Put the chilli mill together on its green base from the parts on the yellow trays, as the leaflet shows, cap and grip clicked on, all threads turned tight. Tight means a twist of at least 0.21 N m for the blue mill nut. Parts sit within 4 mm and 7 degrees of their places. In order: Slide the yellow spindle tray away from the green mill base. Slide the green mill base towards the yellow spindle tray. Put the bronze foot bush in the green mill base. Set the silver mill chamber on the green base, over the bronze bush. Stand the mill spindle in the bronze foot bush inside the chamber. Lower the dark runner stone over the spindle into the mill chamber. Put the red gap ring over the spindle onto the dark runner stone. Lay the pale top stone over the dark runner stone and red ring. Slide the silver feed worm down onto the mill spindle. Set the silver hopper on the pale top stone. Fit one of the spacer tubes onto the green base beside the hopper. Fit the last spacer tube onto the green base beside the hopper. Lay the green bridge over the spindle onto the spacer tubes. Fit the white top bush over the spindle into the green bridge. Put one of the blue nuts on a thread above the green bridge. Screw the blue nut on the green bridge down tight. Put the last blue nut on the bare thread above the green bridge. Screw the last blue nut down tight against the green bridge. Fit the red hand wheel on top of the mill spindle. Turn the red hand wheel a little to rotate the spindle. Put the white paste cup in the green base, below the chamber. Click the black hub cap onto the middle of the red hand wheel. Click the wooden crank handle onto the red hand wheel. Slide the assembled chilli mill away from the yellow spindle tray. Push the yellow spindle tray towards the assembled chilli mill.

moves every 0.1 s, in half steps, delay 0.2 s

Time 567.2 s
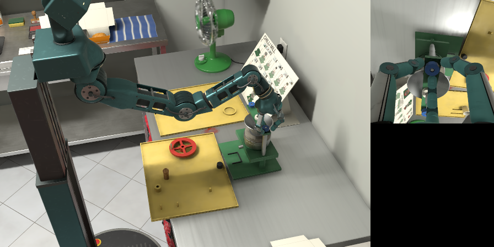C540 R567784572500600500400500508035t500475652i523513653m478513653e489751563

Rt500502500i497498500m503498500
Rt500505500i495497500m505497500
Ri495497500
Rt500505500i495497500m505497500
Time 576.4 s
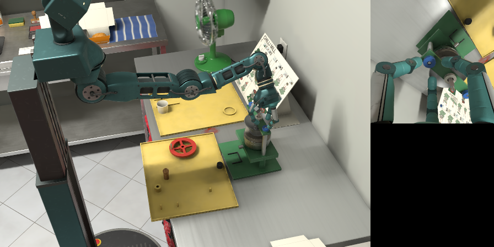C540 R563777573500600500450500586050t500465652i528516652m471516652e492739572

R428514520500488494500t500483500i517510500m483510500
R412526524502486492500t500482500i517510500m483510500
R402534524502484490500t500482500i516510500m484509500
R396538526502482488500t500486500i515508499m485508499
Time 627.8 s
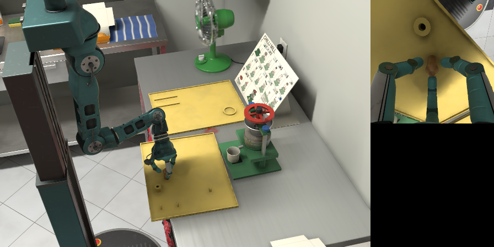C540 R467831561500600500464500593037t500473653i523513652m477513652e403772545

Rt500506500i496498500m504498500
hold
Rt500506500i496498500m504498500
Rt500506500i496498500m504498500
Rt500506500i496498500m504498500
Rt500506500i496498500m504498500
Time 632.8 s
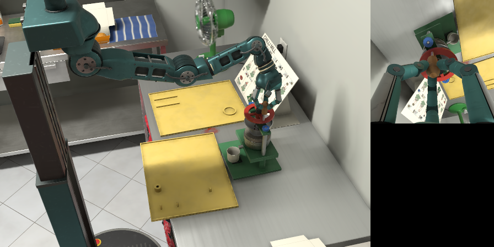C540 R566763578497600503422496562018t500484652i516509652m484509652e491717570

hold
R499504502
hold
hold
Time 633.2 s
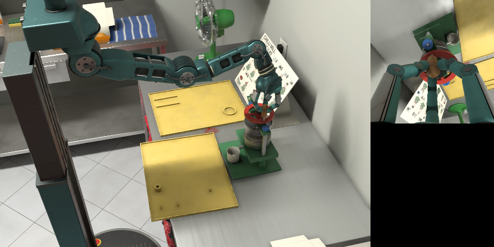C540 R565765578497600504422495562018t500484652i516509652m484509652e491718570

R500512500t500512495i483491491m517490491
R500526500t500521489i473486482m526485482
R500528500t500526484i468482475m532481475
R500522500i468482475
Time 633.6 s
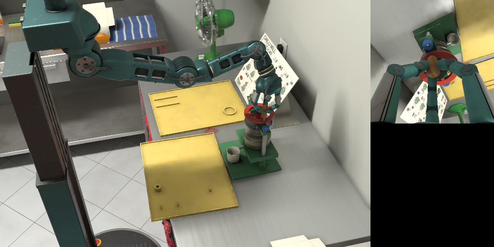C540 R565768578497600504422495562018t500485652i515509652m484509652e490718570

R500516500i468482475
R500514500i468483475
R499516502i468483476
R499520502499500502500
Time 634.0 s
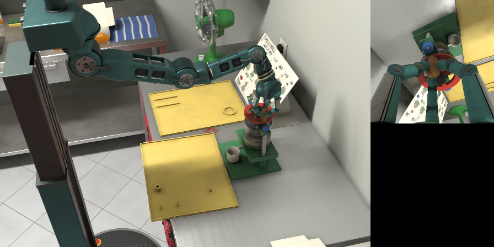C540 R566771577497600504422495562017t500485651i515509651m484509651e490719570

R500524503
R499528504
R498532506
R498536506
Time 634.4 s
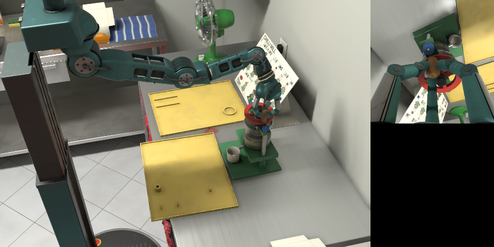C540 R566771577498600503422496562016t500485651i515509651m485509650e490718570

hold
hold
R498524506
R498516506
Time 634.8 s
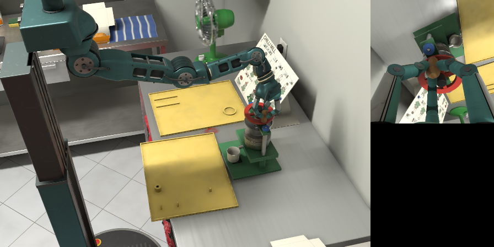C540 R566772577498600504422496562016t500485651i515509651m485509650e490718570

R498508506
R498500506
R496496505
R497494503
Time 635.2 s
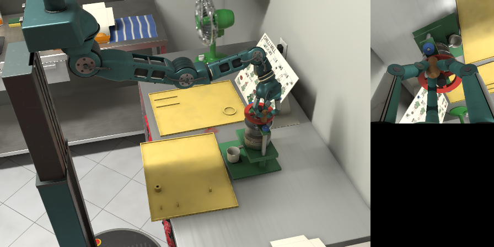C540 R566771577497600503422495563016t500485651i515509651m485509650e490719570

R499494502
R500492500
R498492499
hold
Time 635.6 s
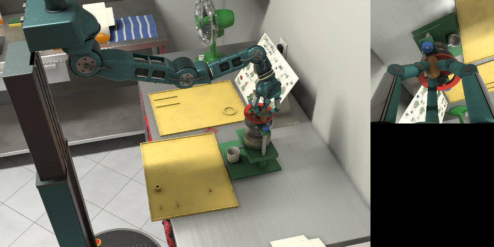C540 R565770578496600503422495562017t500485651i515509651m484509651e490719570

hold
hold
R501502498
R503508500t500520489i475486483m526485483
R500508500t500507497i491495496m509495496
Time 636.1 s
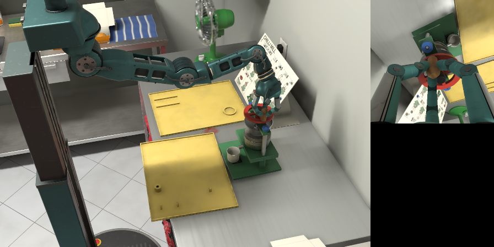C540 R565770578496600503422495562017t500485651i515509651m484509651e490719570

Rt500499500i500500501m499500500
Rt500499500i501500500
Rt500499500i501501500m499501500
Rt500498499i501501499m499501500
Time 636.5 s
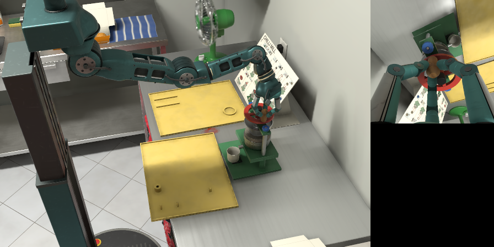C540 R566771577497600503422495563020t500483652i516509652m483510652e490718570

Rt500493499i505503499m495503500
Rt500491500i507504500m493504500
Rm495503501
Rt500496501i503502501m498501501
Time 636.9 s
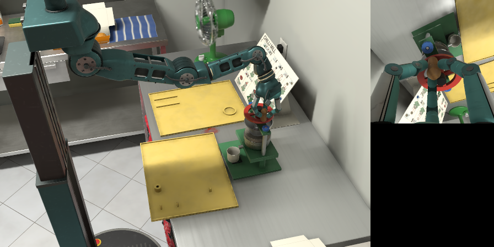C540 R566771578496600503422495562028t500479651i519511651m480512652e490719570

hold
hold
R500476500
R500450500
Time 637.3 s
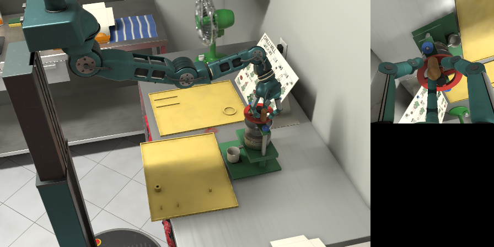C540 R566771578496600503422495562038t500473652i524514652m477514652e490719570

R497432497
R491436495500502500500t500502500i498499500m502499500
R488454493506510499500t500504500i496498500m504497500
R488478493511518499500t500504500
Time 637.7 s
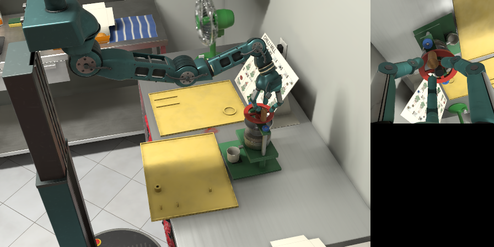C540 R565760577497600503422496563037t500474652i524514652m477513652e491717570

R491494492515526497500t500504500i496498500m504497500
R492500494517530498500t500504500i496498500m504497500
R492502494518532497500t500504500i496498500m504497500
R492502494518532497500t500504500i496498500m505497500
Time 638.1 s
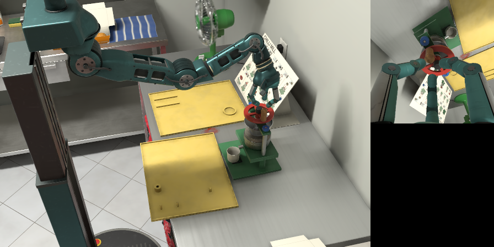C540 R563757576500599513434490574026t500479652i519511652m482510653e490720568

R489506494518532497500t500504500i496498500m505497500
R489506494518532497500t500504500i496498500m505497500
R488508493518532497500t500504500i496498500m505497500
R488508493518532497500t500504500i496498500m505497500
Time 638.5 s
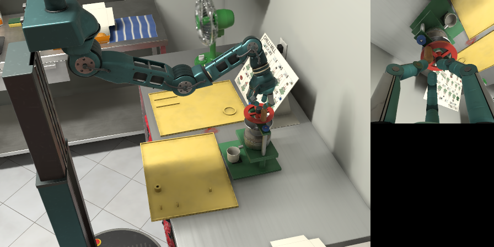C540 R561758575508596525452481586015t500484652i515509652m487507653e489725565

R488510493518532497500t500504500i496498500m505497500
R488512493518532497500t500504500i496497500m505497499
R488512493520532498500t500504500i496497500m505497499
R485514493518532497500t500504500i495497500
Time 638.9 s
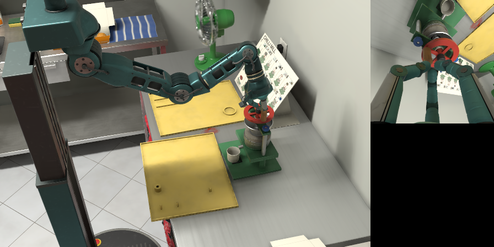C540 R559759574517592535472471591004t500489652i510506653m493504653e486731561

R485512493519532495500t500505500i495497500
R485514493518530494500t500504500i497498499m502499499
R489510494516524493500t500505498i494496497m507496497
R493508497513518493500t500505497i493496496m507496496
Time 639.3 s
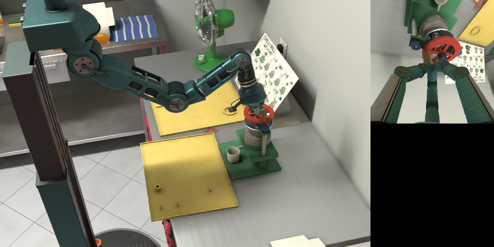C540 R557762573529586541492459591000t500492654i508504654m494504654e481738558

R493508497512516492500
R493508497512516492500
R490510497516522490500
R487512494520526488500
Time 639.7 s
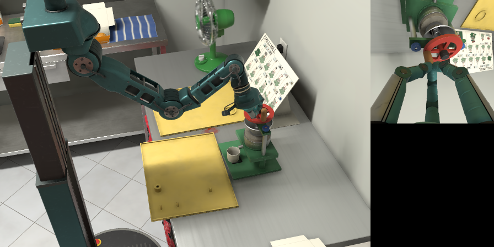C540 R555763572540580545500451587000t500492653i507504653m494503653e477744556

R485514493522530489500
R485514493523530490500t500504498
R487514494522530492500
R487514494522530495500i494497497
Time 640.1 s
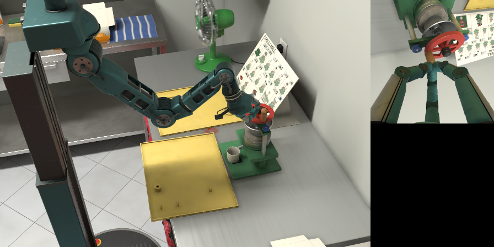C540 R553766571555570546513438578000t500492653i507504653m494503653e469752554

R488514496521530499500m506497497
R487514497522530502500
R487512497521530499500
R487514494523530498500
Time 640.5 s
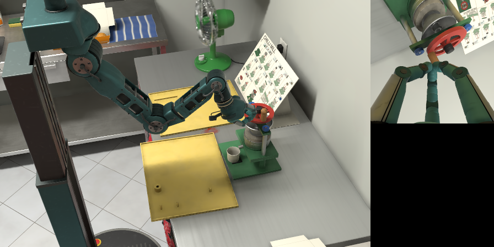C540 R551768570566562543527427563000t500492653i507504653m494503653e463757553

R485514496521530499500
R485512496520530501500
R487512497520530501500t500503498
R488514496520530504500i495497497
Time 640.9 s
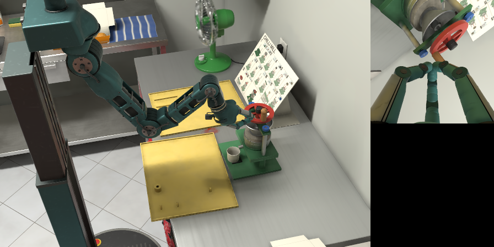C540 R548771569575555536539419544000t500492653i507504653m494503653e456761553

R490514497519530505500
R491514498518530507500m505497497
R491516498516526505500
R491520498513520503500
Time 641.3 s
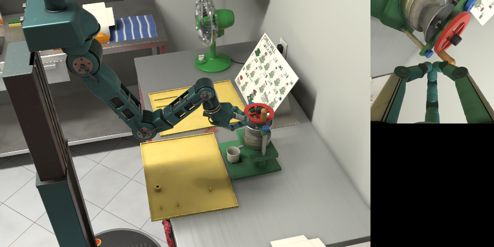C540 R546774568580553526549416523000t500491653i507504653m494503653e452763553

R493530497507512501500i495497497
R496536499
R497528500
R500512500
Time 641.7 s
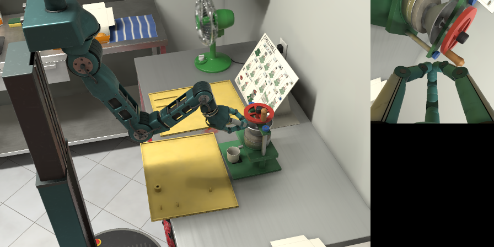C540 R545779567582553521551415513000t500491653i507504653m494503653e448765553

hold
Ri496497497
hold
R498506499
R500516500e500516500
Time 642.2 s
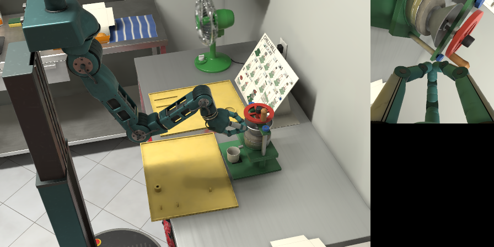C540 R545781567582553521551415513000t500491653i507504653m494503653e448766553

R500530500t500503498e502532501
R500540500e502544501
R500548500e497546500
R500556500e496546499
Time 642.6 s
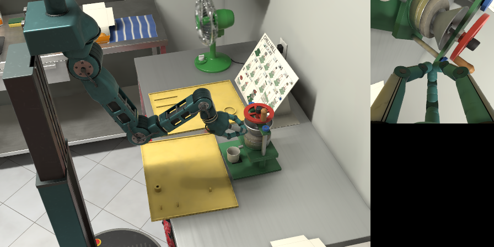C540 R544787567582553521551415513000t500491652i507504653m494503653e448771553

R500552500m504498497e497544500
R500544500e500542500
R500538500e502542501
R500540500e502542501
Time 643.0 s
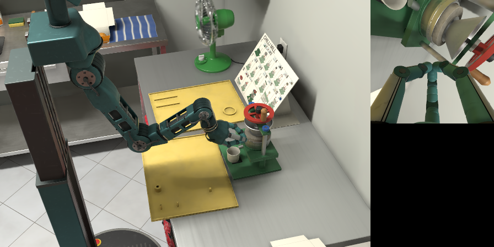C540 R545797567582553521551415513000t500491652i507504653m494504653e447780553

R500544500e500542500
R500542500e500542500
R500542500i496498497e500542500
R500542500e500542500
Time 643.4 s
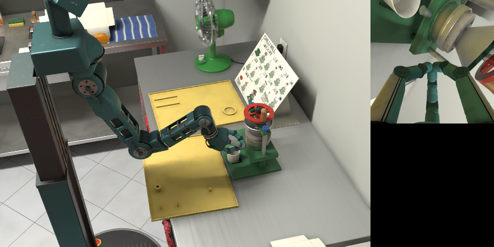C540 R545806567582553521551415513000t500491652i507504653m494504653e447789553

R500542500e500542500
R500540500e500542500
R500540500e500542500
R500540500e500542500
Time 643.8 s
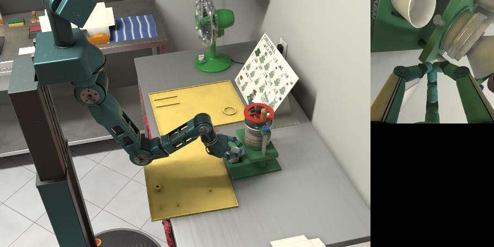C540 R545814567582553521551415513000t500492652i507504652m494504652e447798553

R500542500e500542500
R500540500e502542501
R500532500e504542501
R500520500e504532501
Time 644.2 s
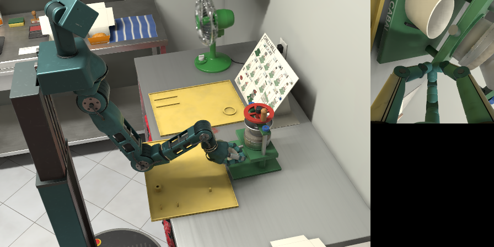C540 R545823567582553521551415513000t500492652i507504652m494504652e447806553

R500508500
hold
hold
hold
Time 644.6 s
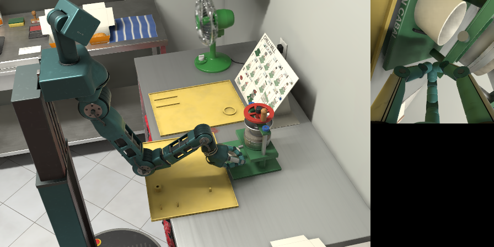C540 R545825567582553521551415513000t500492652i507504652m494504652e448810553

hold
R507506503
R515512504
R519512505
R519512505
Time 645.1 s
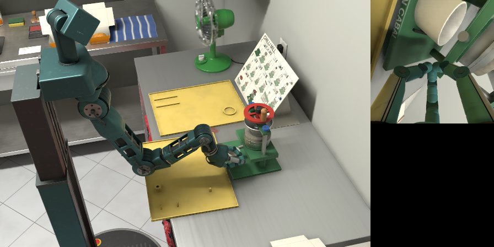C540 R545826568582553521551415513000t500492652i507504652m494504652e448810553

R519512505
R517512504
R513504503
R510498503
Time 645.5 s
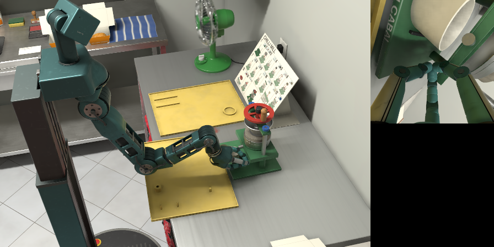C540 R549829568582553521551415513000t500492652i507504652m494504652e451809553

R510492503
R513490503
R517488501
R521488499500498497500
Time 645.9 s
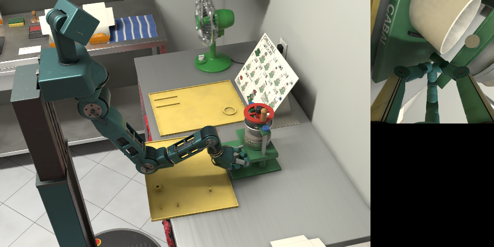C540 R550829569582554521552416513000t500492652i507504652m494504652e452808554

R526488500500496497500m503498498
R530488498500494497500i497498498
R534488496503494497500t500502498i497499498
R537488496501496496500
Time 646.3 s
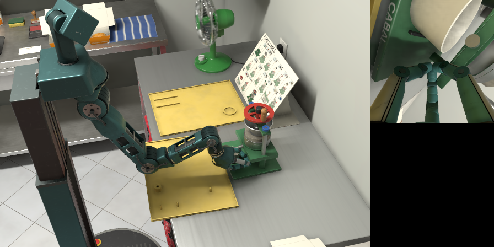C540 R550829569581555523552416515000t500491652i507504652m495503652e453808553

R542488496501496496500
R545488495501496496500i498499499m501500499
R551488495503496497500m500500499
R553488494503496497500
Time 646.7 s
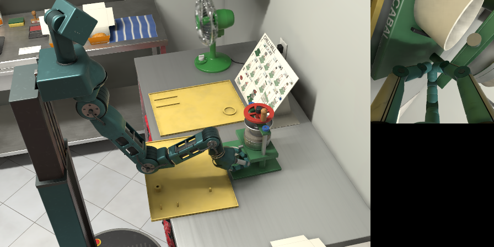C540 R551829568580554527551416518000t500490652i508504651m496502651e454807552

Rt500503499i498499499
Rt500502499m499501500
Rt500502499
R540484501500504497500i501500500
